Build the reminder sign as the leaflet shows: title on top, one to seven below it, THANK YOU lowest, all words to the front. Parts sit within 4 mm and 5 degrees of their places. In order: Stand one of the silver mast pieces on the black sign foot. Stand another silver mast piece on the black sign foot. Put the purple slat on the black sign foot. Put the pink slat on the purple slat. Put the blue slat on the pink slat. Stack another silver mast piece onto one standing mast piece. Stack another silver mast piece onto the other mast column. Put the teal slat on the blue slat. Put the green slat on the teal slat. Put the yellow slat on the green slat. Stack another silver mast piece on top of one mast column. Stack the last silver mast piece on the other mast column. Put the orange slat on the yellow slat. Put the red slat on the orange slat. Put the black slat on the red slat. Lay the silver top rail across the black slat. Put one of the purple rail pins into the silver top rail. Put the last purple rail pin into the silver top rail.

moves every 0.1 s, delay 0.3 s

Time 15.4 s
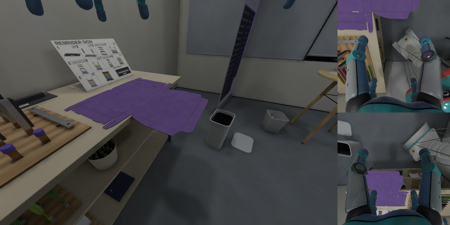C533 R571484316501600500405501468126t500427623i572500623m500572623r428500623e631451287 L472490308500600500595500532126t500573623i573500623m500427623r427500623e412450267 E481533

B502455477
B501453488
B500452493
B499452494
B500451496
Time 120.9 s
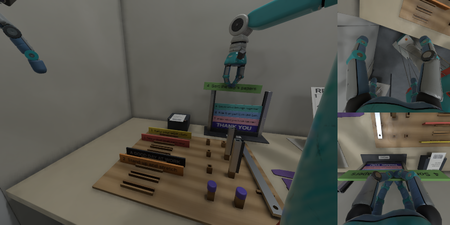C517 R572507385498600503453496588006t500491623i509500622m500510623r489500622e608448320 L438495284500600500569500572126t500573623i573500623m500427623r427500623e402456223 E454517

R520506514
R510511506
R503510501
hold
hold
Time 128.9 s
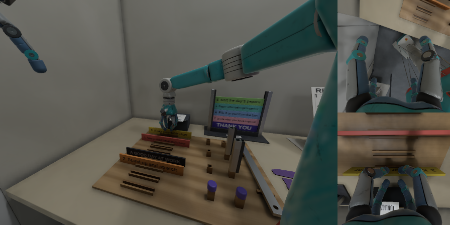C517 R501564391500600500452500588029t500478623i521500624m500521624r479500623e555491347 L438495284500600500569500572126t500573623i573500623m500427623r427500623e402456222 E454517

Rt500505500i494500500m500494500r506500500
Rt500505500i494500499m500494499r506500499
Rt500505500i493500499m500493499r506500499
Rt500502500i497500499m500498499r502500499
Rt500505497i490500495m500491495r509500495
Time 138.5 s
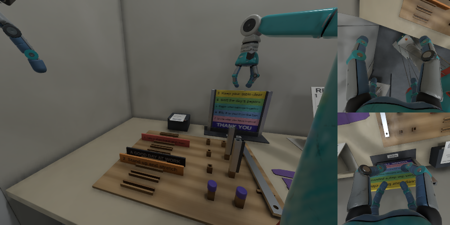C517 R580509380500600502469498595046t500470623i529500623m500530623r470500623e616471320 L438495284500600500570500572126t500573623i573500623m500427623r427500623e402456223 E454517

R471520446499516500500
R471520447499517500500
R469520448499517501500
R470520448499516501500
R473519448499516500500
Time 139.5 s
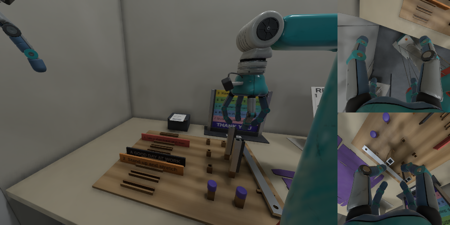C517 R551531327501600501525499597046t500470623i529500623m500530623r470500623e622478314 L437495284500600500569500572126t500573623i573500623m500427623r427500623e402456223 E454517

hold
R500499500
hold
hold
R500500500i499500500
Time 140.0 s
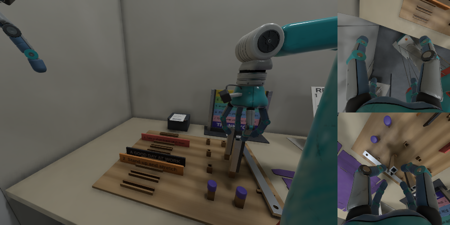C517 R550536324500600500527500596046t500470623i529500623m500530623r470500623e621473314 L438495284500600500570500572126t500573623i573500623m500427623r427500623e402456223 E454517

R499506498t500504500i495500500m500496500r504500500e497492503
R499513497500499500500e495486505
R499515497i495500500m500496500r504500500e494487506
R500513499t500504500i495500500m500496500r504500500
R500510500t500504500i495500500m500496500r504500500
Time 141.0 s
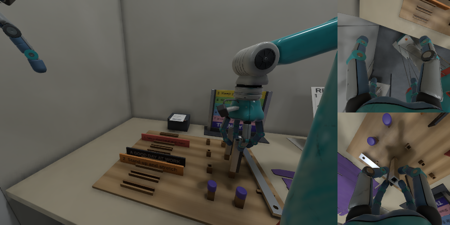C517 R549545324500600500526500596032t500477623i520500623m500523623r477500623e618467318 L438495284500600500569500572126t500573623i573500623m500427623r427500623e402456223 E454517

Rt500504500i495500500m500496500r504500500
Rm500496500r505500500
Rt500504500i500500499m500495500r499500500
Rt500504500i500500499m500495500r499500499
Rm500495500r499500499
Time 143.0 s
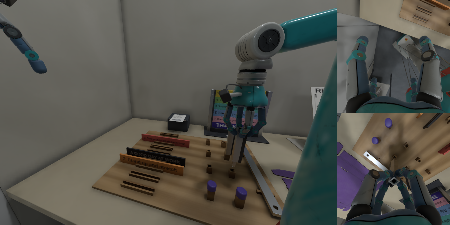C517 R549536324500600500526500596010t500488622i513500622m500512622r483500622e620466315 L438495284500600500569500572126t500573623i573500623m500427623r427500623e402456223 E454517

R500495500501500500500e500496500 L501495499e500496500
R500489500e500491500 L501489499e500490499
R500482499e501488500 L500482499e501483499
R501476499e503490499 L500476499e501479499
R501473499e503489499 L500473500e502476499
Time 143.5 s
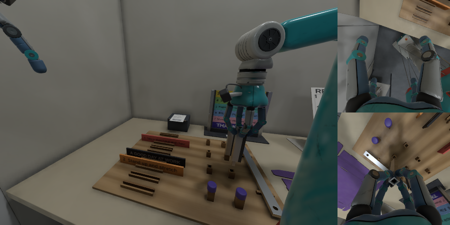C517 R549536324500600500526500596010t500488622i513500622m500512622r483500622e620466315 L438495284500600500570500572126t500573623i573500623m500427623r427500623e402456223 E454517

R500476499e501487500 L501476500e501478500
R500477499e501485501 L501478499e501479500
R500478500e500483500 L500478499e500478499
R501479500e501483500 L500478499e501479499
R501480500e501485500 L501480500e501482500
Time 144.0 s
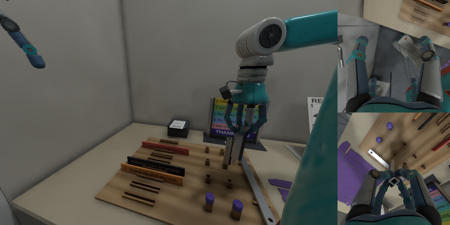C517 R549534324500600500527500596010t500488622i513500622m500512622r483500622e621471315 L437493284500600500569500572126t500573623i573500623m500427623r427500623e403456222 E454517

R500480500e500485500 L501480500e500482500
R500480499e500483501 L500480499e500481500
R500478499e500483500 L500478499e500479499
R501479499m501482489e500484500 L501480499e500480500
R501479500m501482489e500482500 L501480500e500480500
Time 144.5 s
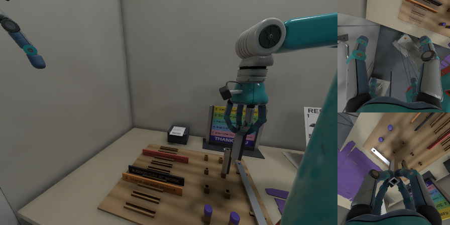C517 R549534324500600500527500596010t500488622i513500622m500512622r483500622e621473315 L437493284500600500570500572126t500573623i573500623m500427623r427500623e403456222 E454517

R500481500m501482489e499479501 L501481500e500481500
R500486499m501482489e499481501 L500486500e499484500
R501493499m502482489 L500493499
Rm502482489
Rm502482489
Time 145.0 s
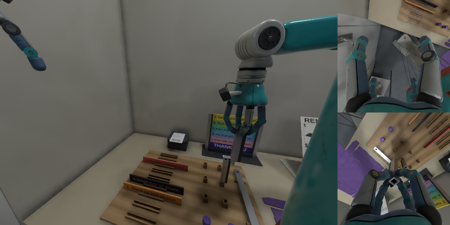C517 R549535324500600500527500596010t500488622i513500622m500512622r483500622e621474315 L437494284500600500569500572126t500573623i573500623m500427623r427500623e403456222 E454517

Rm502482489
Rm502482489
Rm502482489
Rm502482489
R500498500m502482489r517500492
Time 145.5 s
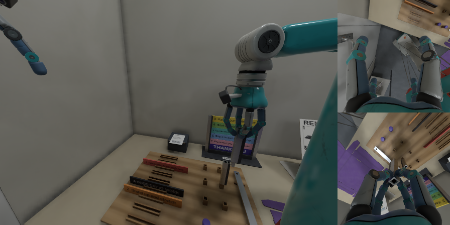C517 R549537324500600500527500596010t500488622i513500622m500512622r483500622e621474315 L437496284500600500570500572126t500573623i573500623m500427623r427500623e403456222 E454517

Rm502482489
Ri483500491m502482489
Rm502482489
Rm502482489
Rm502482489
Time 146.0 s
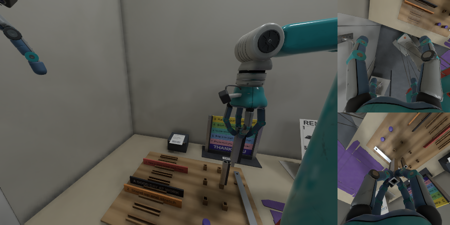C517 R549536324500600500527500596010t500488622i513500622m500512622r483500622e621474315 L437495284500600500569500572126t500573623i573500623m500427623r427500623e403456222 E454517

Rm502482489
R501496509m502482489
R502493522m502482489
R503491530m502482489
R503490530m502482489
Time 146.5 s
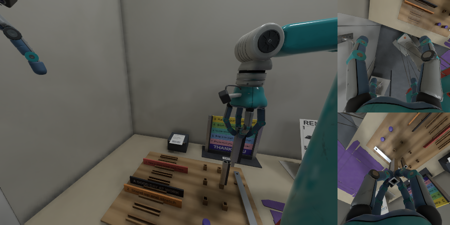C517 R549536324500600500527500596011t500488622i514500622m500512622r483500622e621474315 L437495284500600500569500572126t500573623i573500623m500427623r427500623e403456222 E454517

R503492523t501512493m503482489
R502495514t501512493m503482489
R501497506t501512493m503482489
R500498502500500500500t501512493m503482489
Rt501512493m503482489r517500491
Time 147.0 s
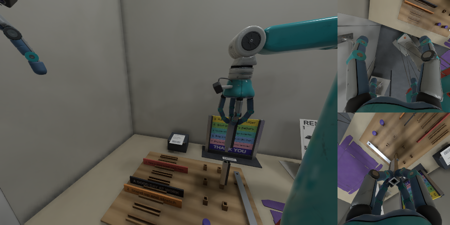C517 R551533338500600500527500596010t500488622i513500622m500512622r483500622e620473316 L437495284500600500569500572126t500573623i573500623m500427623r427500623e403456222 E454517

Rt501512493m503482489
R501498499t501512493m503482489
Rt501512493m503482489e500508500
Rt501512493m503482489e502520500
Rt501512493m503482489e500528500
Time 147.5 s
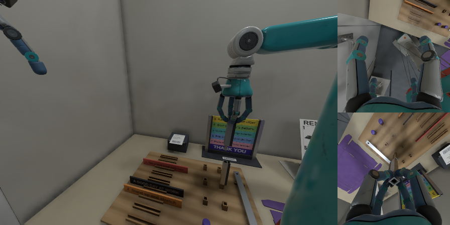C517 R550532339500600500527500596010t500488622i514500622m500512622r483500622e619472317 L437495284500600500569500572126t500573623i573500623m500427623r427500623e403456222 E454517

Rt501512493m503482489e500529500
Rt501512493m503482489e497534500
Rt501512493m503482489e495534500
Rt501512493m503482489e495525500
Rt501512493m503482489
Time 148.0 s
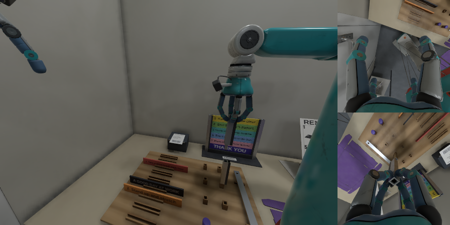C517 R551532339500600500527500596010t500488622i514500622m500512622r483500622e620482317 L437495284500600500569500572126t500573623i573500623m500427623r427500623e403455222 E454517

R500499499t501512493m503482489
R500499499t501512493m503482489
Rt501512493m503482489
Rt501512493m503482489
R501497506t501512493m503482489e501495501
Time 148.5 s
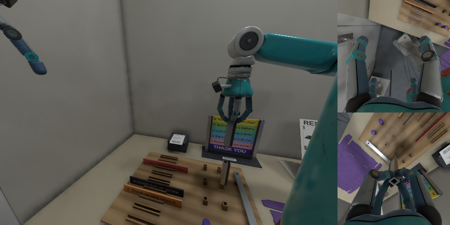C517 R551532339500600500527500596010t500488622i514500622m500512622r483500622e618493317 L437495284500600500569500572126t500573623i573500623m500427623r427500623e403456222 E454517

R503494517t501512493m503482489e500483504
R505490531t501512493i483499491m503482489e498478507
R506487545t501512493i483499491m503482489
R506485553t501512493i483499491m503482489
R506484556500501500500t501512493i483499491m503482489
R507483556t501512493m503482489
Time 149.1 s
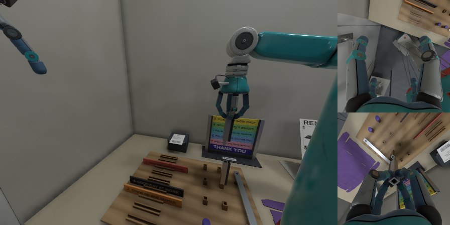C517 R552530347500600500527500596010t500488622i514500622m500512622r483500622e618487319 L437495284500600500569500572126t500573623i573500623m500427623r427500623e403455222 E454517

R507483557t501512493m503482489
R507483557t501512493m504482489
R507483557500500501500t501512493m504482489
R506485556t501512493m504482489
R505486554501501500500t501512493m504482489
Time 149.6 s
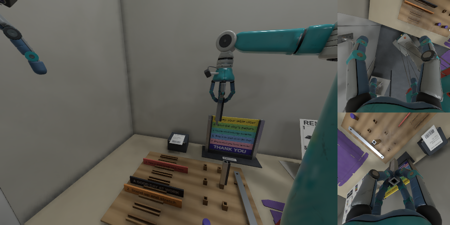C517 R555522377501600500528500596010t500488622i513500622m500512622r483500622e608478328 L437495284500600501569500572126t500573623i573500623m500427623r427500623e403455222 E454517

R503494540t501512493m504482489
R501507522t501512493m504482489
R501513510t501512493m504482489
R501511503t501512493m504482489
R501506500t501512493i482499490m504482489
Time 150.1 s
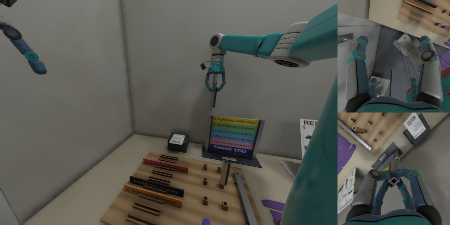C517 R559516405499600499529501596010t500488622i514500622m500512622r483500622e588480341 L437495284500600500569500572126t500573623i573500623m500427623r427500623e403455222 E454517

Rt501512493i482499490m504482489
Rt501512493i482499490m504482489
Rt501512493m504482489r516499492
Rt501512493m504482489r516499492
Rt501512493m504482489
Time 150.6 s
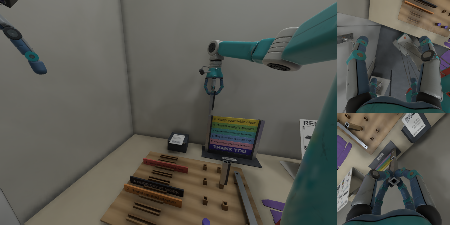C517 R559521408500600500529500596010t500488622i513500622m500512622r483500622e585482342 L437495284500600500569500572126t500573623i573500623m500427623r427500623e403455222 E454517

Rt501512493m504482489
R501501498t501512493m504482489
R502504497t501512493m504482489r516499492
R503505498t501512493m504482489r516499492
R502506499t501512493m504482489r516499492
R500508500499500499500t501512493m504482489r516499492
R499510500t501512493m504482489r516499492
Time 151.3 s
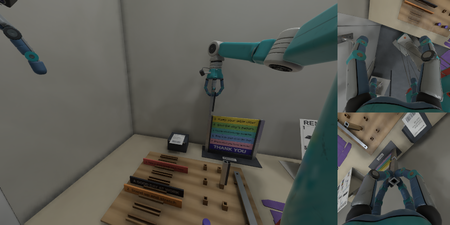C517 R560522407500600500529500596010t500488622i513500622m500512622r483500622e586483341 L437495284500600500569500572126t500573623i573500623m500427623r427500623e403455222 E454517

R499510500499500499500t501512493m504482489r516499492
R500509499t501512493i482499490m504482489r516499492
R500505499t501512493i482499490m504482489r516499492
R501501499t501512493i482499490m504482489r516499492
Rt501512493i482499490m504482489r516499492
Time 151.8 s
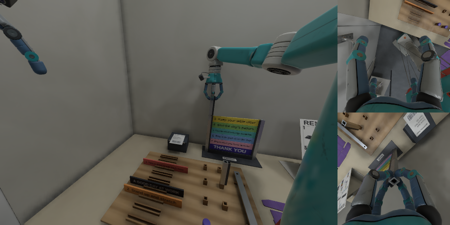C517 R559528407502600498529501596010t500488622i513500622m500512622r483500622e585485341 L437495284500600500569500572126t500573623i573500623m500427623r427500623e403455222 E454517

Rt501512493i482499490m504482489r516499492
Rt501512493i483499491m502483490r515499492
Rt500506497i492500496m502491496r508500497
R500499499t500499500i500500501m500500501r500500501
R500498499t500498500i502500500m500502500r499500500
R501498500t500497500i503500500m500503500r497500500
R501492500t500497500i503500499m500504499r497500499
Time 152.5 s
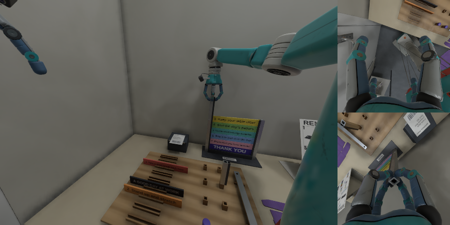C517 R559528407502600499529501596011t500488622i514500622m500512623r482500622e585486342 L437495284500600500569500572126t500573623i573500623m500427623r427500623e403455222 E454517

R501483499t500491500i509500500m500511500r491500500
R500474494501503500500t500487500i513500500m500514500r488500500
R500469487501507500500t500488501r491500501
R501477472500515500500m500508500r496500500e528483488
R500493455500524500500e544481477
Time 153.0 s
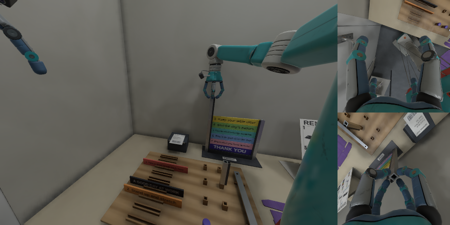C517 R559524407502600499530501595025t500480623i520500623m500519623r476500623e585484342 L437495284500600500569500572126t500573623i573500623m500427623r427500623e403455222 E454517

R499512447500530499500e544483474
R498527449500533500500e536485475
R497538454500533500500e528489478
R498543456500533500500e523500481
R498543458500533500500
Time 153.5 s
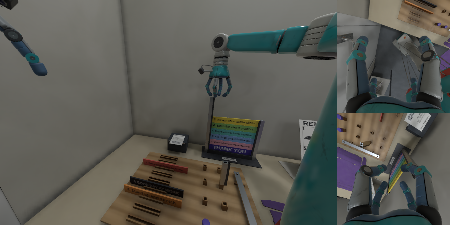C517 R558521388502600500564499577045t500471623i529500623m500529623r470500623e601477334 L437496284500600500570500572126t500573623i573500623m500427623r427500623e403456222 E454517

R499544457500533501500
R498543457500533501500
R498544458500533500500
R498537465500527500500
R499525476500519500500
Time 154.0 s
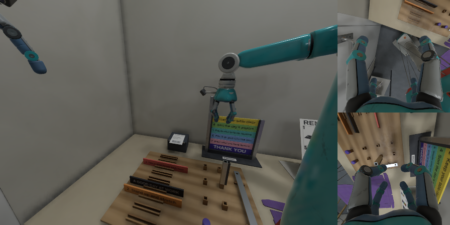C517 R557544365501600500596500527045t500471623i529500623m500529623r471500623e613475324 L437495284500600500570500572126t500573623i573500623m500427623r427500623e403455222 E454517

R500517482500514500500
R499516484500512500500e504518494
R499516484500512500500e507546483
R500518486500510500500e505563475
R501522490501508500500e500558475
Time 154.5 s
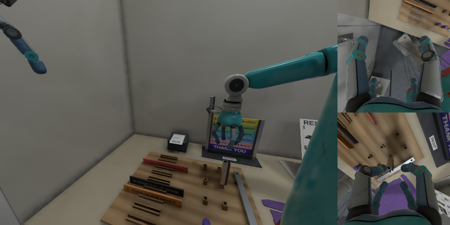C517 R556560350500600500599500487045t500471623i529500623m500529623r471500623e617483319 L437495284500600500569500572126t500573623i573500623m500427623r427500623e403455222 E454517

R500519494501505500500e496538484
R499512497e497519492
R500506499e497509497
Re498507497
hold
